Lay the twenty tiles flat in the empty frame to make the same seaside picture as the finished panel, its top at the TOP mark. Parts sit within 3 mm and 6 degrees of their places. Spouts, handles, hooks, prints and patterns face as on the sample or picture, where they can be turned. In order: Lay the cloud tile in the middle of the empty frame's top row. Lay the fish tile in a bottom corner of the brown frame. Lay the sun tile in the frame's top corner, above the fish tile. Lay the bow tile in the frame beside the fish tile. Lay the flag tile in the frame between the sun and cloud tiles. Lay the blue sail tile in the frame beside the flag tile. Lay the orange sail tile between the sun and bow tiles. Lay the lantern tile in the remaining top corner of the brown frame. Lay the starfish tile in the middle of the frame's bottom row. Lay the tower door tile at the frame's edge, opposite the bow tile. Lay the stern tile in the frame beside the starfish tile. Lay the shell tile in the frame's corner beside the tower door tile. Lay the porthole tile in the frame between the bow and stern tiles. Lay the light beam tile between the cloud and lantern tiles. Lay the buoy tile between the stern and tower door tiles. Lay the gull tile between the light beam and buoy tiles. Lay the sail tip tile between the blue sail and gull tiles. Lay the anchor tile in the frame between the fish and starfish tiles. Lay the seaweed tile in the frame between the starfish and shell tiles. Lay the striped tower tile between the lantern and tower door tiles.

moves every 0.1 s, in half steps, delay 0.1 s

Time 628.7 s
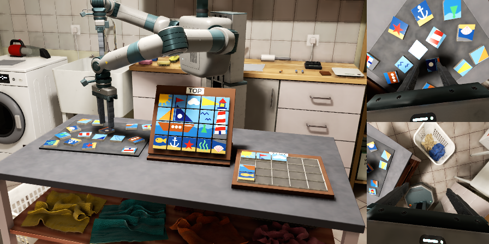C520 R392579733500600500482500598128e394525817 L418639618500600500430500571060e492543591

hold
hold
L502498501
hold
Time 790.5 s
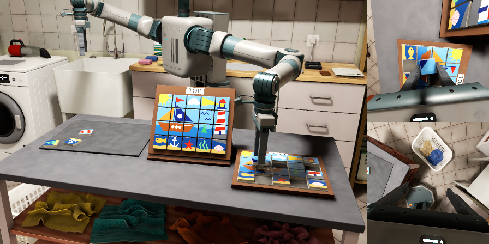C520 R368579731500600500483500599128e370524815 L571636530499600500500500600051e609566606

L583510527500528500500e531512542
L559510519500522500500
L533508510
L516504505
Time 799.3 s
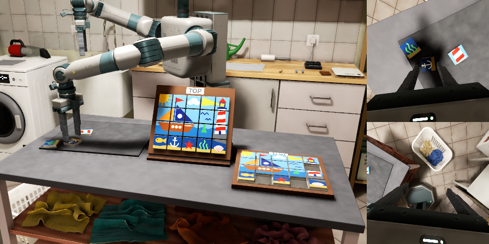C520 R368579731500600500483500599128e370524815 L387643591500600500542500591060e470553587

L502520501
L502516501
hold
hold
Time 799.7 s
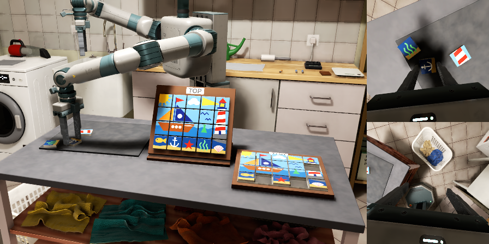C520 R367579731500600500483500599128e370524815 L387647591500600500541500591060e469555587

hold
L502498501500500500484
hold
hold
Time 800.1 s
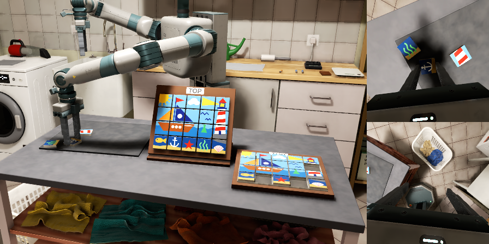C520 R368579731500600500483500599128e370524815 L387647591500600500541500591051e469555587

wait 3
L503482500500500500504
L506468499500498500500
L519458489500486500500
L536460480500470500500
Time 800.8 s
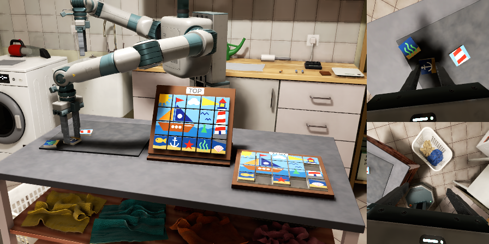C520 R367579731500600500483500599128e370524815 L387644591500600500541500591051e469554587

L559468465500458500500e551474471
L574474454500452500500
L587480444500450500500
L594484439500448500500
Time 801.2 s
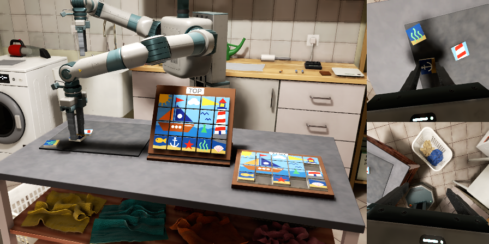C520 R367579731500600500483500599128e370524815 L396639585500600500519500598051e477550583

L597486439500448500500
L597488439500448500500e587490467
L597488439501448498500e586492471
L598488437501448498500e585488476
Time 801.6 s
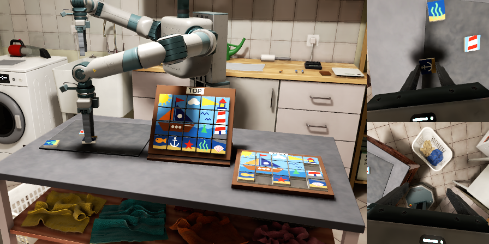C520 R368579731500600500483500599128e370524815 L411637575499600500490500599051e493548576

L598492437501448498500
L598492437500448500500
L596492436500448500500
L596492436500448500500
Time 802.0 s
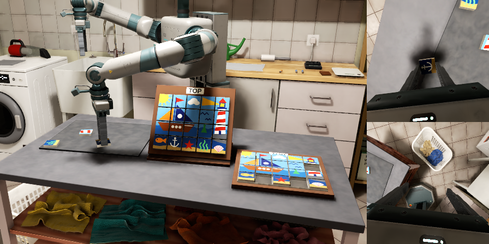C520 R368579731500600500483500599128e370524815 L427636564499600500461500592051e508547572

L598494437500448500500
L597494439498448499500e576500494
L600494441498448499500e579502496
L600494444498448499500e577498500
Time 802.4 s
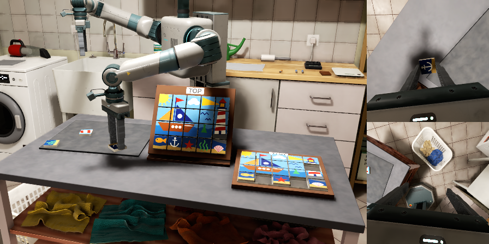C520 R368579731500600500483500599128e370524815 L443636554499600500436500577051e523547570

L603494447500448500500
L604494449500448500500
L604494452501448498500
L604496455501448498500
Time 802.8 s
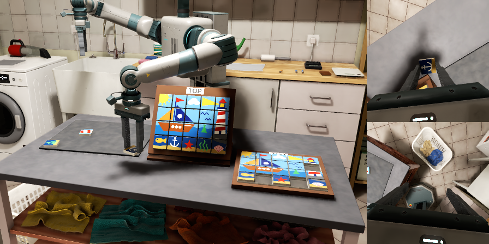C520 R368579731500600500483500599128e370524815 L459635545499600500416499554051e537548570

L606496459498448499500
L609496462498448499500
L610496464498448499500
L611496466500448500500
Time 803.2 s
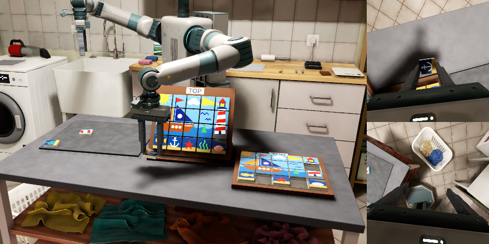C520 R368579731500600500483500599128e370524815 L477635538500600500404500527051e551550572

L610496467500448500500
L610496467500448500500
L610498470500448500500
L610498470498448499500
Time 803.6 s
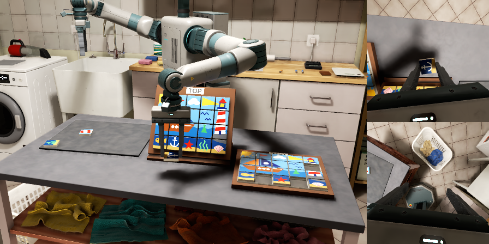C520 R368579731500600500483500599128e370524815 L495635532500600500400500498051e565553576

L612498471498448499500
L610498470498450499500
L612498471500450500500
L612498471500448500500
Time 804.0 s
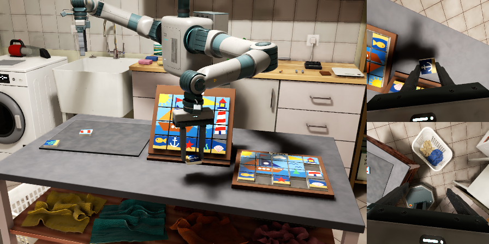C520 R368579731500600500483500599128e370524815 L513635527500600500405500469051e576556581

L612498471500448500500
L612500471498448499500e542518528
L612502471498448499500e539520525
L610502470498448499500
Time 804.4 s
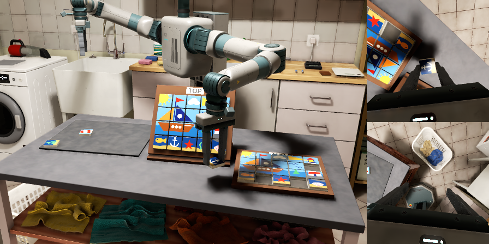C520 R368579731500600500483500599128e370524815 L531635521500600500418500443051e585558586

L610502470500448500500
L610502470500448500500
L612504471500448500500
L609504472498448499500
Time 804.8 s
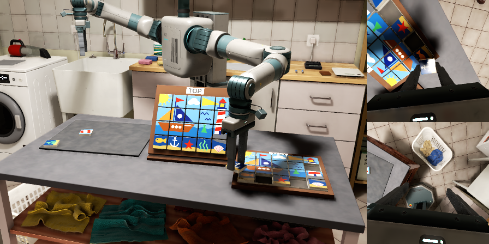C520 R368579731500600500483500599128e370524815 L549636516500600500438500421051e591561589

L599506474498448499500
L586506479498450499500
L564508484498452499500e502504501
L544508489498456499500e498506499
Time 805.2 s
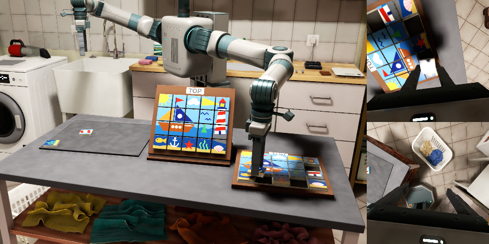C520 R368579731500600500483500599128e370524815 L565638512500600500464500407051e593561592

L527506495498468499500
hold
hold
hold
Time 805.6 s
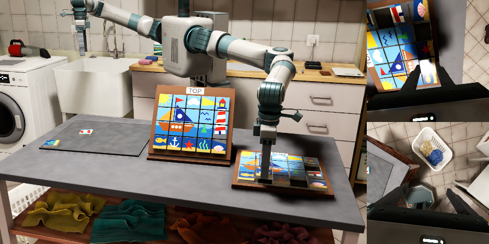C520 R368579731500600500483500599128e370524815 L569639510500600500480500402051e594562592

hold
hold
hold
L498496503
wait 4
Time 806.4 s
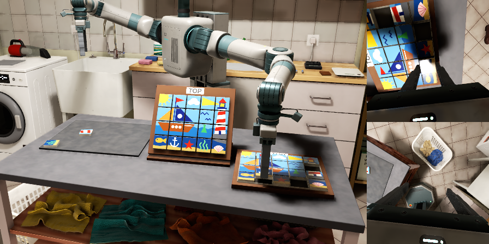C520 R368579731500600500483500599128e370524815 L569639511500600500480500402051e594562592

L502502504
L502508504
L502512504
L500514503
L500510503
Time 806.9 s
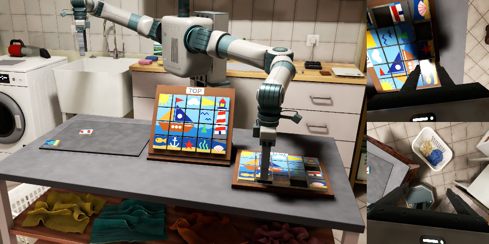C520 R368579731500600500483500599128e370524815 L569641511500600500480500402051e594562592

L500508503
L500506503
L500504503500500500510
L500500503500500500509
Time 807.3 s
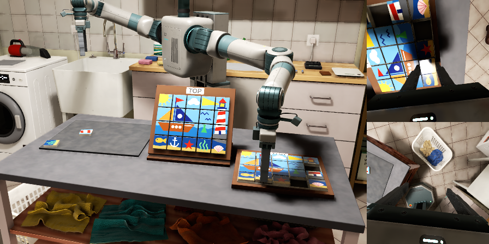C520 R368579731500600500483500599128e370524815 L569643511500600500480500402051e594562592

hold
hold
hold
hold
